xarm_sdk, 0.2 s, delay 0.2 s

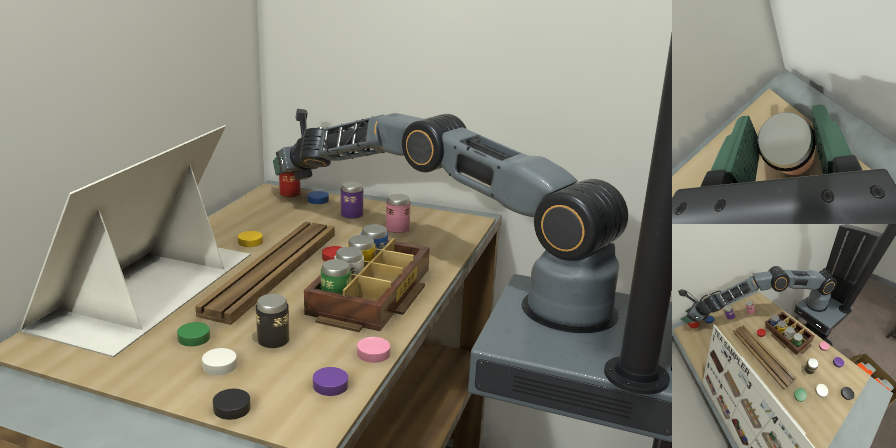R 778 -346 885, 68 -57 -46, -64 -77 0, 51. Base. Camera -54 1205 1444, 39 -84 -38, -91 -41 0
arm.set_servo_cartesian([778.4, -346.3, 885.1, -179.7, -62.4, -40.1])
arm.set_gripper_position(459)
base.move(0.0, 0.0, 0.0)

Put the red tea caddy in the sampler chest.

arm.set_servo_cartesian([750.8, -313.7, 925.3, -179.7, -62.5, -40.1])
arm.set_gripper_position(367)
